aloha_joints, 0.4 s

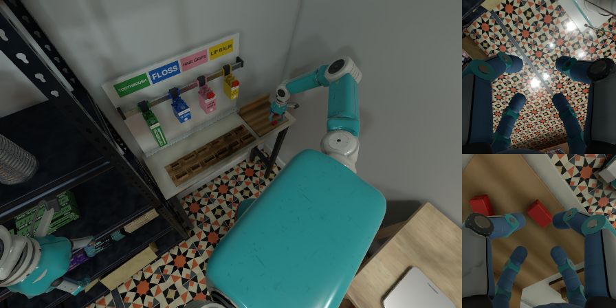R joints 73 83 -118 82 111 -40 -79, 395 -580 56, 5 -1 -100, 16 99 0, 41, tips 0 -27 123, 27 0 123, 0 28 123, -27 0 123. L joints 110 95 -64 114 -51 115 -37, 294 358 516, 1 0 -100, 0 -100 0, 48, tips 0 31 123, 30 0 124, 0 -30 124, -30 0 124. Torso joints 576. Base. Camera 61 186 976, 33 -39 -86, -75 -67 1
[1.920, 1.656, -1.120, 1.985, -0.889, 2.005, -0.642, 0.38, 0.000, 0.031, 0.123, 0.030, 0.000, 0.124, 0.000, -0.030, 0.124, -0.030, 0.000, 0.124, 1.269, 1.451, -2.057, 1.438, 1.940, -0.694, -1.375, 0.33, 0.000, -0.027, 0.123, 0.027, 0.000, 0.123, 0.000, 0.028, 0.123, -0.027, 0.000, 0.123, 0.576, 0.000, 0.000, 0.000]

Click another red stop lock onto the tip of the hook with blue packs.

[1.920, 1.656, -1.121, 1.985, -0.889, 2.005, -0.641, 0.38, 0.000, 0.031, 0.123, 0.031, 0.000, 0.124, 0.000, -0.031, 0.124, -0.031, 0.000, 0.124, 1.227, 1.404, -2.031, 1.349, 2.015, -0.762, -1.459, 0.33, 0.000, -0.027, 0.123, 0.026, 0.000, 0.122, 0.000, 0.027, 0.123, -0.028, 0.000, 0.123, 0.576, 0.000, 0.000, 0.000]
